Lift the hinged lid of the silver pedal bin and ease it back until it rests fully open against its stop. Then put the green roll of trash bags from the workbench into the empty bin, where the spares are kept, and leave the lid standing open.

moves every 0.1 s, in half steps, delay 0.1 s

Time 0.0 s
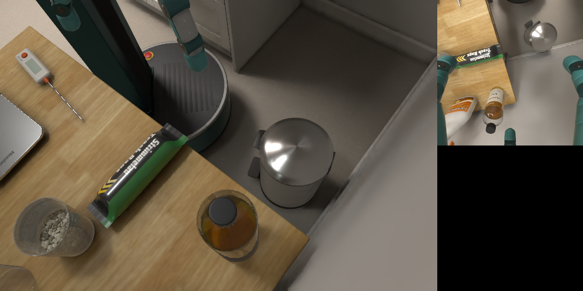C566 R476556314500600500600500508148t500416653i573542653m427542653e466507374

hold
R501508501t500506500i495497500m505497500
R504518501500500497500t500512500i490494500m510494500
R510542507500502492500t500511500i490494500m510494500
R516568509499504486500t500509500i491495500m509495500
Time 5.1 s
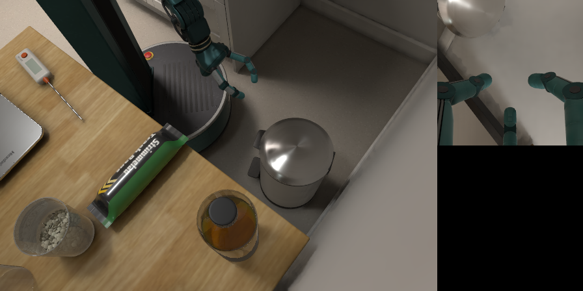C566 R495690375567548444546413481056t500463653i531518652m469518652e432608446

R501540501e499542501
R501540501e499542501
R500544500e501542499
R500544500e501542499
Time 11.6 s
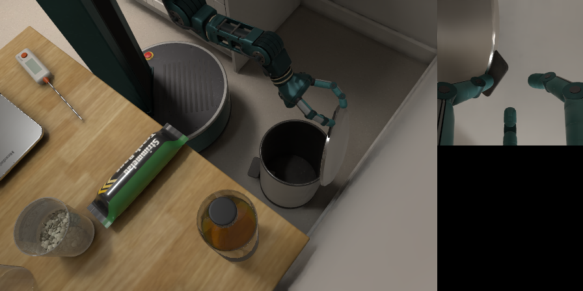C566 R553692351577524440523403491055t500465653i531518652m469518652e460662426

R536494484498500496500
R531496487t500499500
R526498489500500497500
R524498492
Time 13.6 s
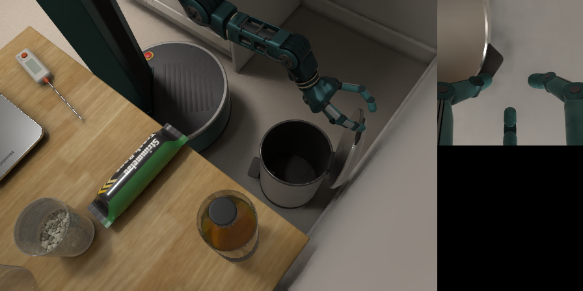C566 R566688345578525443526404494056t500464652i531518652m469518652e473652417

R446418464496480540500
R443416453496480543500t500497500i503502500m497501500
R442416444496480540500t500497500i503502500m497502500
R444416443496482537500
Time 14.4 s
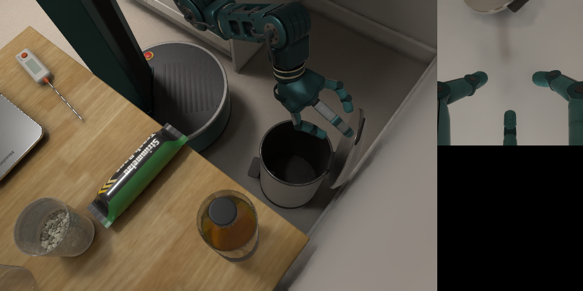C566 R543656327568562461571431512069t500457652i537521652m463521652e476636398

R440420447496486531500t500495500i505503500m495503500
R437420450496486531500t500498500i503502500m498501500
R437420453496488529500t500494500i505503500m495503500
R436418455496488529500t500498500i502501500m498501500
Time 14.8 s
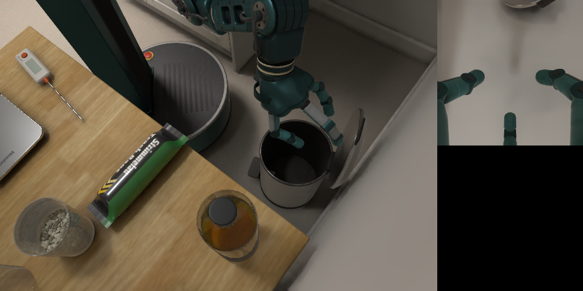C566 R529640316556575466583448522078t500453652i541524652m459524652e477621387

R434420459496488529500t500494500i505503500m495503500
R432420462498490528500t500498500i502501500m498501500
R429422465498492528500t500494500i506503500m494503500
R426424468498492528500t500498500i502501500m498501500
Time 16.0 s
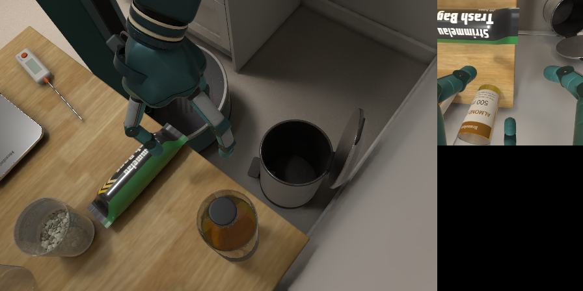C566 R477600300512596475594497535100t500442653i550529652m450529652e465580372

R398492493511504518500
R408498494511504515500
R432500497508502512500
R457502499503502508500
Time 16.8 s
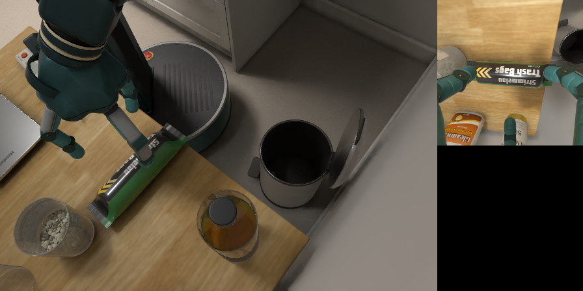C566 R452599299498599483594507533100t500442653i550529652m450529652e454578368

R501528499
R501548496
R500558494
R498558496
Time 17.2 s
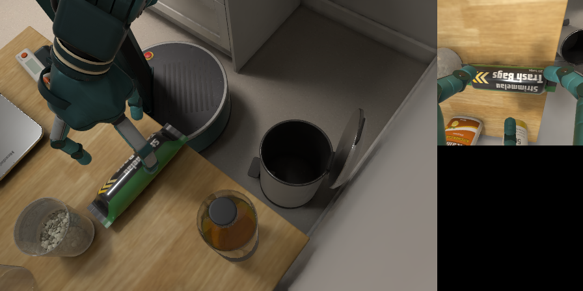C566 R452606298498599483594507533100t500442653i550529652m450529652e454583368

R500550497
R500540497
R500532497t500503500i497498500m503499500
R500524497t500509500i492496500m507496500
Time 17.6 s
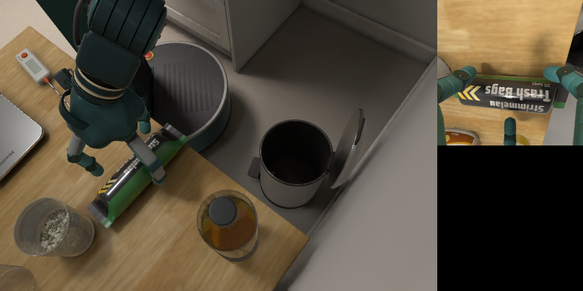C566 R452615297498599483594507532099t500442653i550529652m450529652e454592368

R500518500t500512500i489494500m511494500
R500510500t500511500i489494500m511494500
Rt500511500i490494500m510494500
Rt500512500i490494500m510494500
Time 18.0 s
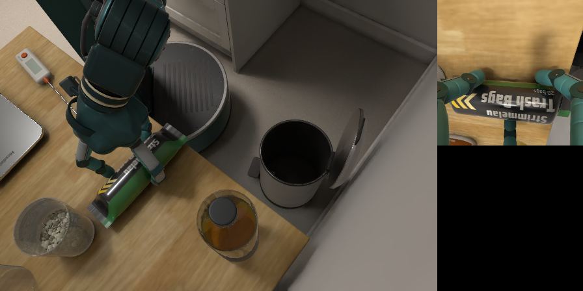C566 R452619297498599483594507533074t500455653i539523652m461523652e454595368

Rt500502500i497498500m503498500
Rt500511496i484491495m519489494
Rt500523491i470483486m534480485
Rt500529488i464479480m541476478
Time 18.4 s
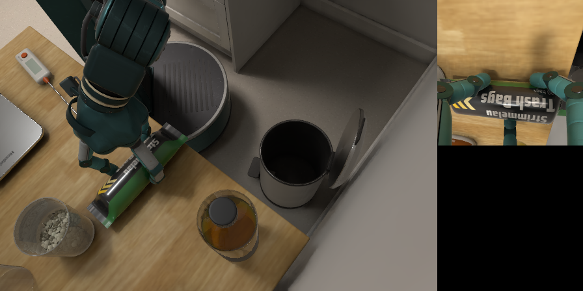C566 R452619297498599483594507533061t500463651i532518651m463521653e454595368

Rt500524491i470483484m543475477
Ri474485486m542476479
Rt500513494i479488488
Rm545474478
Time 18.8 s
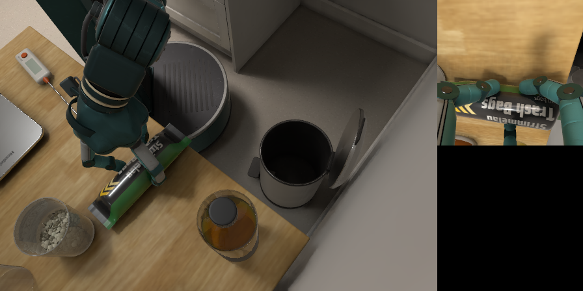C566 R452619297498599483594508532046t500476647i520511647m459524653e454595368

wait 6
R503488503494502500500
R512480505489504500500
R537470510482508505500
R564466516478514509500
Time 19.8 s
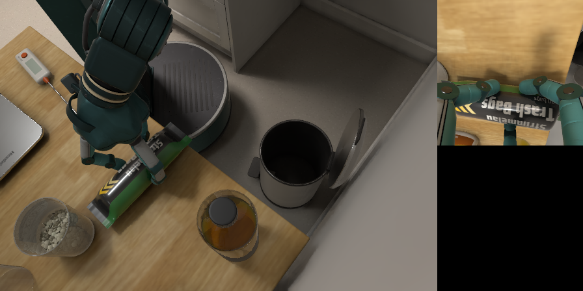C566 R453617297498598479595509531046t500476647i520511647m459524653e455597368

R593470520475516512500
R610480522475516512500
R617490523476512511500
R617498526478510507500
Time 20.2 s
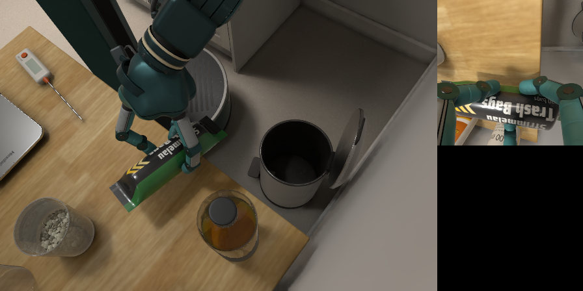C566 R470612300487593464596520518046t500476647i520511647m459524653e469596374

R616510527477508501500
R612518529477506495500
R608532531480504490500
R603542532482504484500
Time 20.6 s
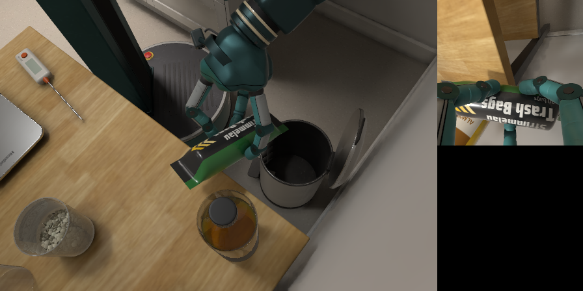C566 R494613305482585451596525509046t500476647i520511647m459524653e483593383

R596556534486504479500
R587566536489508474500
R574578535496510469500
R565586535500514467500
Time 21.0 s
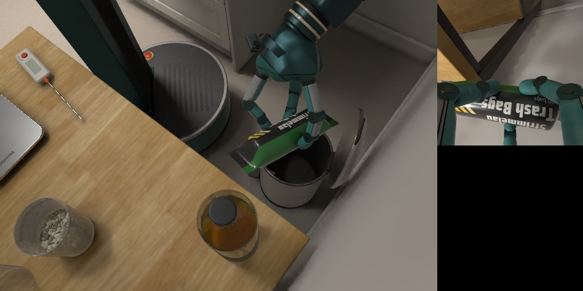C566 R514625312492581442599512503046t500476647i520511647m459524653e491595390

R554594536504518466500
R544598538507520466500
R533602538511524467500
R524604539513528468500
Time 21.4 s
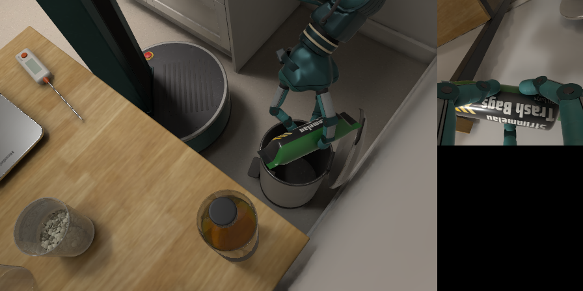C566 R527644319504583444599489490046t500476647i520511647m459524653e493600393

R516604542513530471500
R512606543514532472500
R509606543514534472500
R505606542514536472500
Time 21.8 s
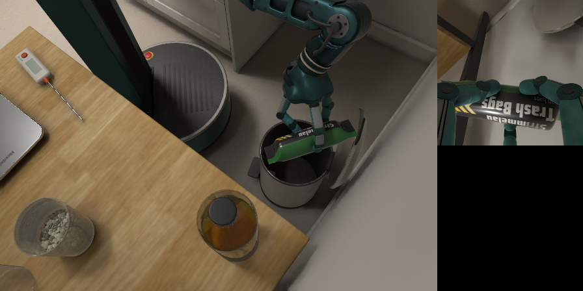C566 R531667328510586450590470468046t500476647i520511647m459524653e492608395

R503606544513538474500
R502604545514538475500
R502606548514540475500
R503606547514540472500
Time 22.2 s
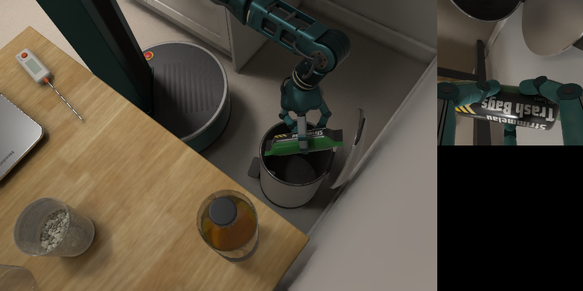C566 R532689337514588455571460442046t500476647i520511647m459524653e489617396

R503600547514538472500
R503594544513536474500
R503578538512530478500e492516503
R501562531509524481500e497506497
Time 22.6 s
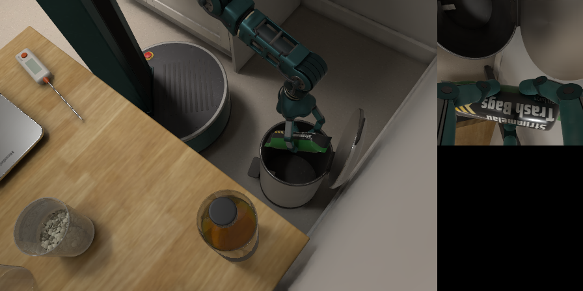C566 R533711347518589459543455422046t500476647i520511647m459524653e485626398

R501540520505516488500e490518505
R499522513504508493500e485534511
R500508506
hold
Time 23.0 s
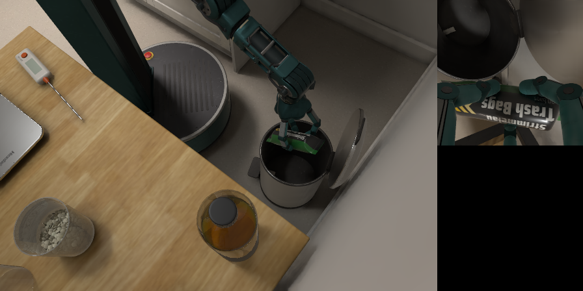C566 R533721352522590461528456415046t500476647i520511647m459524653e483630399

hold
hold
hold
R499500501
R500504500e499510501
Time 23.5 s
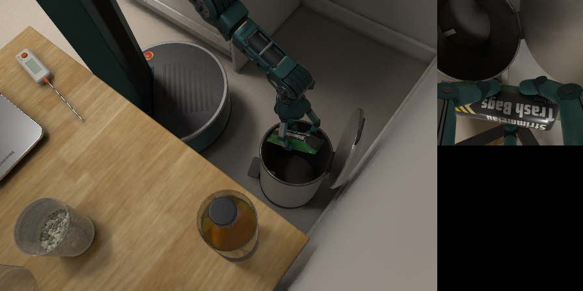C566 R533721352522590461528456415046t500476647i520511647m459524653e483631400

R500512500499502501500e497520503
R500518500e499524501
R500526500500500500500e499528501
R500530500e500534500
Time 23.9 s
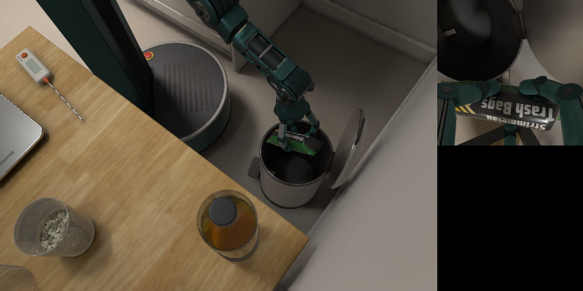C566 R533724352521590461528456415046t500476647i520511647m459524653e482635400

R500538500e501534499
R500544500e507528495
R501548499e510526493
R501552499e506534497
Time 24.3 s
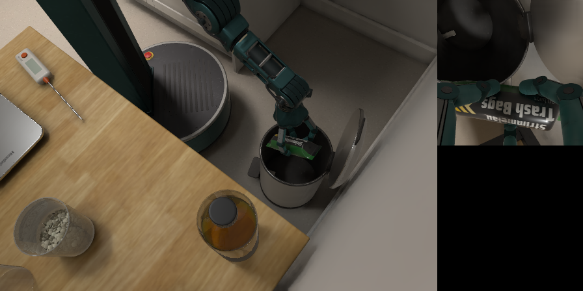C566 R533733352522589461528456415046t500476647i520511647m459524653e483641400

R501550499e501544499
R501548499e500546500
R501548499e500546500
R503546500e500546500
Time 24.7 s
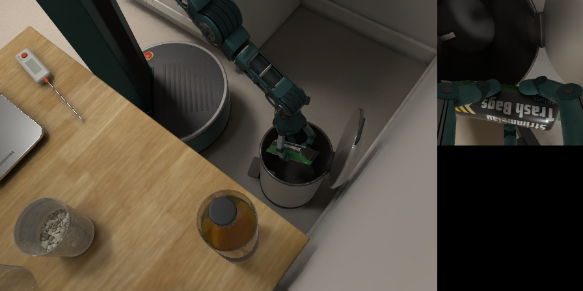C566 R533744352522589461528456415046t500476647i520511647m459524653e483650399

R503548500e500548503
R501546499e500548500
R500546500e500546500
R501546499e500546500
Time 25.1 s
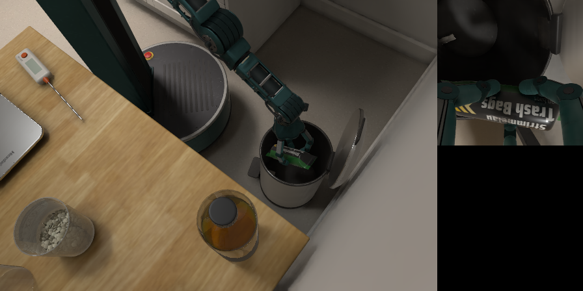C566 R533754352522589461528456415046t500476647i520511647m459524653e483660399

R501548499e500548500
R501548499e500548500
R501548499e500546500
R501548499e500546500
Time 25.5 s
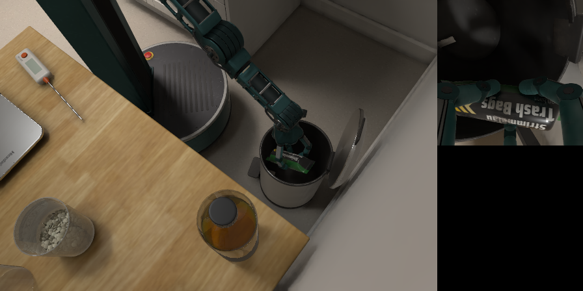C566 R533764352522589461528456415046t500476647i520511647m459524653e483670399

R501544499e500546500
R501544499e500546500
R501546499e500548500
R501550499e499548501
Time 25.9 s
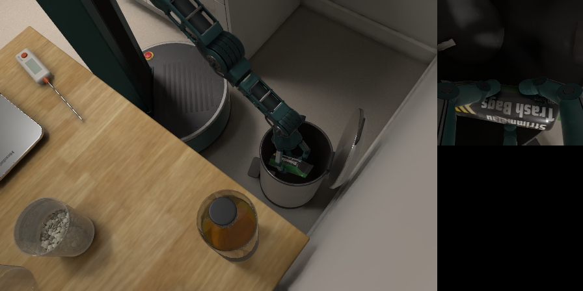C566 R533773352522589461528456415046t500476647i520511647m459524653e483679399

R501550499e500548500
R501548499e500546500
R503546500e500546500
R503546500e501546501
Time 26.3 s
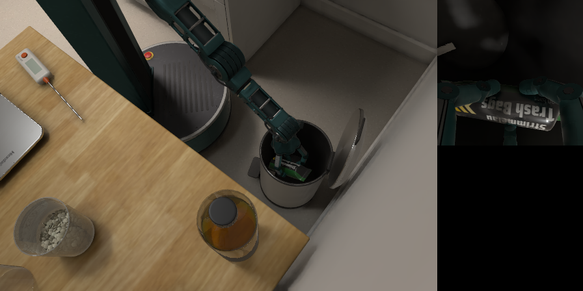C566 R533784352522589461528455415046t500476647i520511647m459524653e483690399

R501546499e500548500
R501544499e500548500
R501546499e500548500
R501548499e500546500
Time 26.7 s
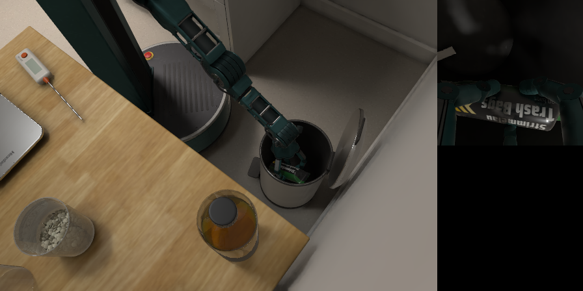C566 R533793352522589461528456415046t500476647i520511647m459524653e483700399

R501548499e500546500
R501548499e500548500
R501546499e500548500
R501546499e500548500
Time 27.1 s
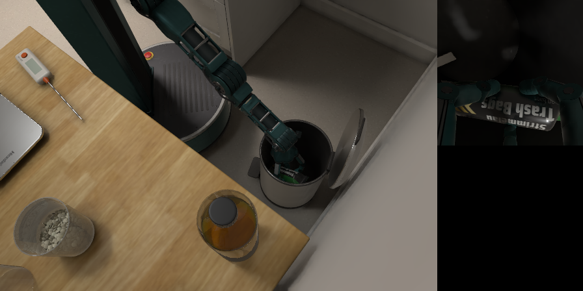C566 R533804352522589461528456415046t500476647i520511647m459524653e483710399

R501546499e500546500
R501546499e500546500
R501542499e499550501
R501536499e493562507
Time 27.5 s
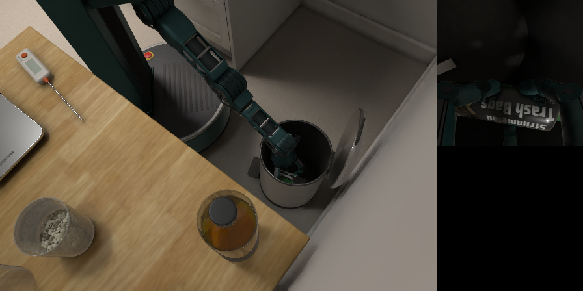C566 R533813352522589461528456415046t500476647i520511647m459524653e483719399

R500530500e492560509
R500524500e495540506
R500516500e503514500
R500508500e504502498
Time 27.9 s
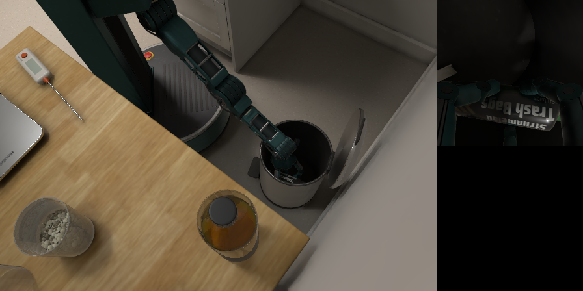C566 R533820352522590461528456415046t500476647i520511647m459524653e482730400

Re503500500
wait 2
R500500500t500510495i482490490m543475480
Rt500497501i496498499m529484491
Rt500479505i516509505m506496499
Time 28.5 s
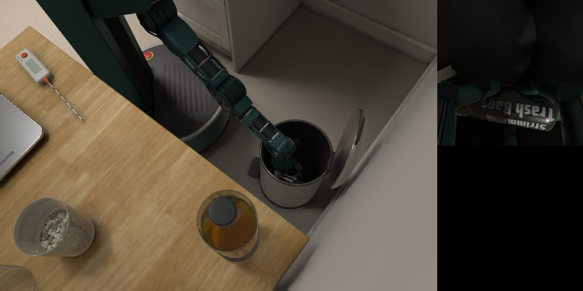C566 R533820352522590461528456415046t500476647i520511647m459524653e482731400

Rt500471505i527515505m495503499
Rt500473503i527515503m492504499
Rt500487501i516509501
Rt500497500i505503500m496502500
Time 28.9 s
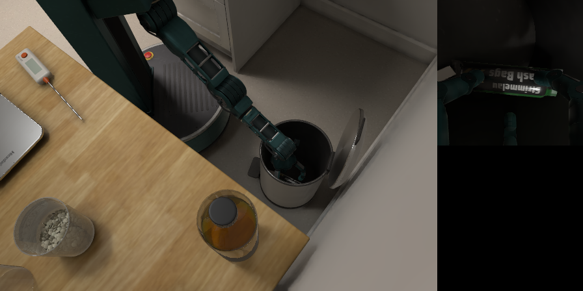C566 R533820352522589461528456415084t500448653i542525653m457525652e483730400

hold
hold
hold
hold
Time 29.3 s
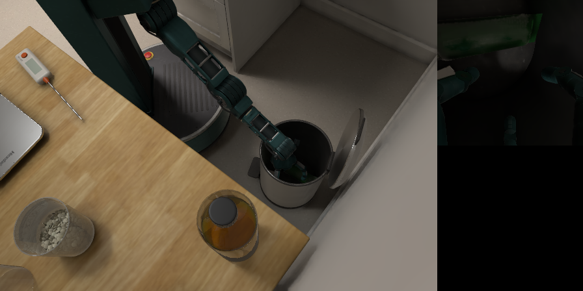C566 R533820352522589461528456415093t500445653i548528653m453527652e483730400

hold
R500502500
hold
hold
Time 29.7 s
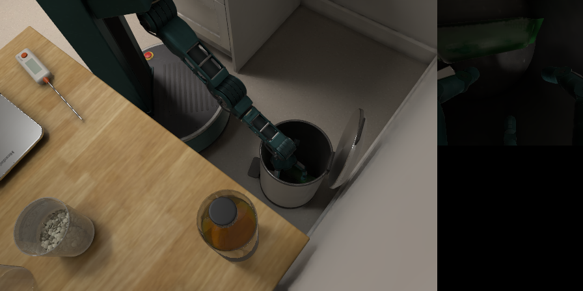C566 R533820352522589461528456415093t500445653i548528653m453527652e483730400

R500500500
hold
hold
hold
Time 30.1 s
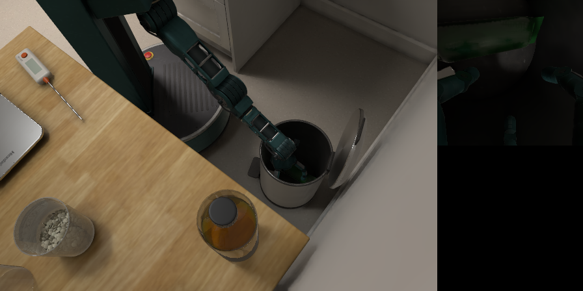C566 R533820352522589461528456415093t500445653i548528653m453527652e483729399

hold
hold
R500496500
R500488500e499492501
R500480500e500478500
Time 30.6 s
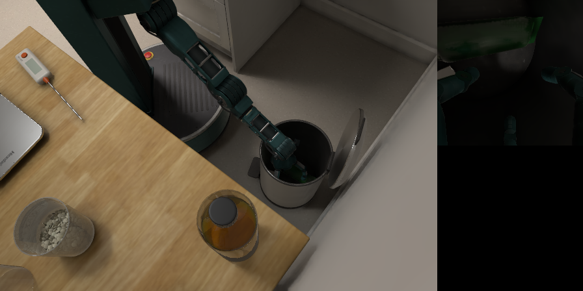C566 R533820352522590461528456415093t500445653i548528653m453527652e483730399

R500470500e501466499
R499466501e500464500
R500456500e496468504
R500450500e486486512
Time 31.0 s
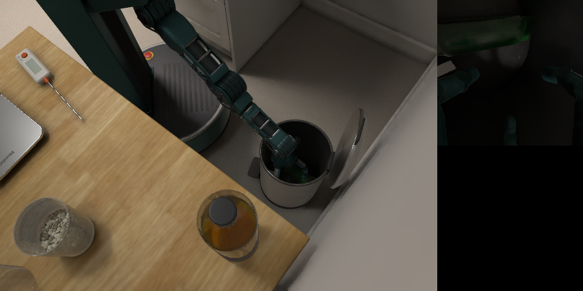C566 R533813352522589461528456415093t500445653i548528653m453527652e483724399

R499450501e485490513
R499456501e493474507
R500458500e499460501
R500458500e500458500
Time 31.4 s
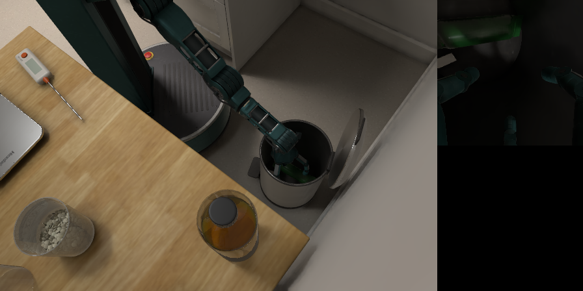C566 R533803352522590461528456415093t500445653i548528653m453527652e481720401

R500458500e499458501
R500456500e499460501
R500458500e500458500
R500460500e501456499
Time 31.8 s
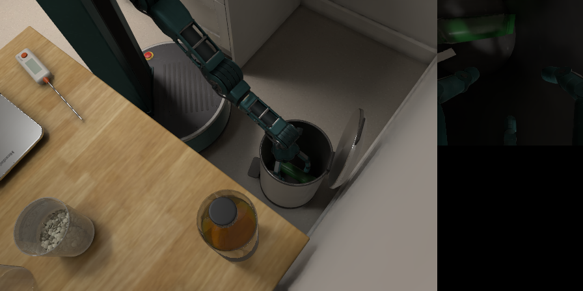C566 R533794352522589461528456415093t500445653i548528653m453527652e481711401

R500462500e501456499
R500460500e500458500
R500456500e497462503
R500456500e499462501
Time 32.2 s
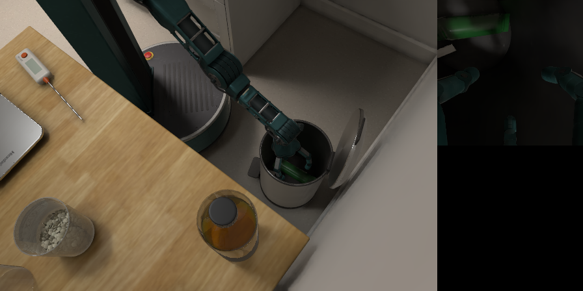C566 R533786352522589461528456415093t500445653i548528653m453527652e481702401

R500458500e499460501
R500460500e500458500
R500460500e500458500
R500460500e500458500
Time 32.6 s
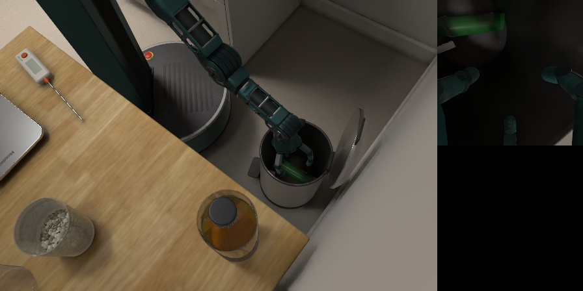C566 R533777352522589461528456415093t500445653i548528653m453527652e481694401

R500460500e500458500
R500462500e501456499
R499460501e499462501
R500456500e499462501
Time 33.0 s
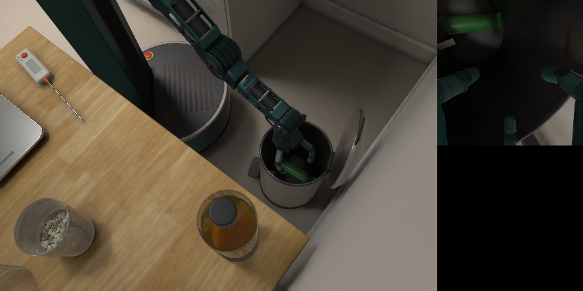C566 R533769352522589461528456415093t500445653i548528653m453527652e481685401

R500458500e500458500
R500460500e501456499
R500462500e501456499
R500462500e500458500
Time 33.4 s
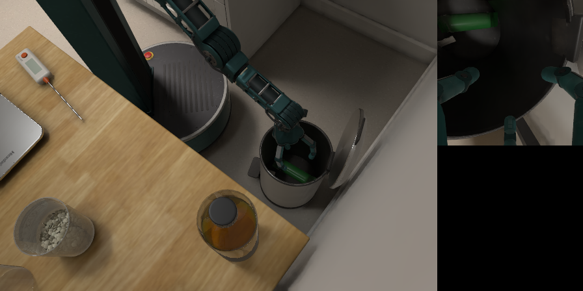C566 R533760352522589461528456415093t500445653i548528653m453527652e481677401

R500460500e500460500
R500458500e499462501
R500458500e499462501
R499460501e500460500
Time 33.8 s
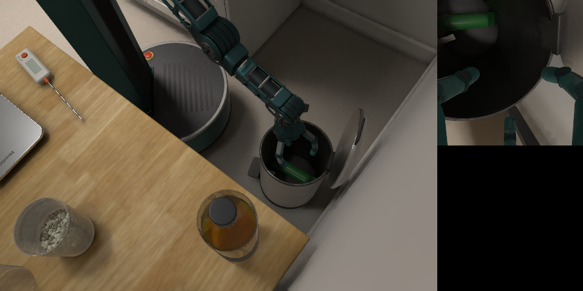C566 R533752352522589461528456415093t500445653i548528653m453527652e481669401

R499462501e503450497
R500468500e516422485
R501474499e516434485
R500484500e507466493
